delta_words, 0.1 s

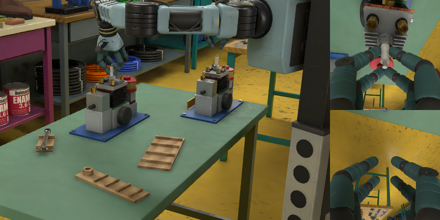R 233 429 2149, 7 96 29, -97 0 23, 19, tips 19 -18 131, 19 17 131, -19 17 131, -19 -17 131. L -160 448 1751, 11 96 26, -93 1 36, 8, tips 19 12 130, 19 -12 131, -19 -6 128, -19 6 128. Base. Camera 648, 1 32 95, 100 -3 0

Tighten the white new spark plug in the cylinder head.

R right 0 close 1t500500500i500499500m500500500r500500500 L right 9 near 7 tipaway 1 cw 39 close 8t500490496i500517493m500507497r500493496 B500500500
